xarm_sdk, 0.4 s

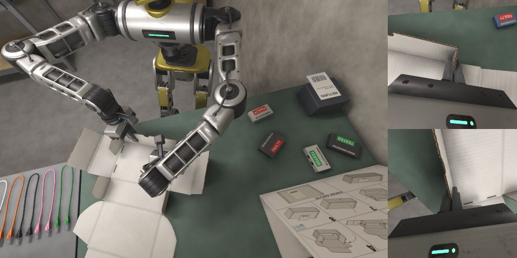R 434 -59 43, 18 21 -96, 98 0 18, 3. L 454 111 43, -63 -1 -78, 0 100 -1, 2. Base. Camera 612 254 641, -38 -15 -91, -19 98 -8
right.set_servo_cartesian([433.8, -58.7, 42.8, 169.1, -12.0, 92.0])
right.set_gripper_position(21)
left.set_servo_cartesian([454.2, 110.8, 43.4, -179.6, -38.7, 179.9])
left.set_gripper_position(19)
base.move(0.0, 0.0, 0.0)

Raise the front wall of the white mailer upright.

right.set_servo_cartesian([432.5, -58.4, 42.7, 169.8, -11.9, 92.2])
right.set_gripper_position(1)
left.set_servo_cartesian([454.5, 111.3, 39.7, -180.0, -38.1, 180.1])
left.set_gripper_position(204)
base.move(-0.1, 0.0, 0.0)
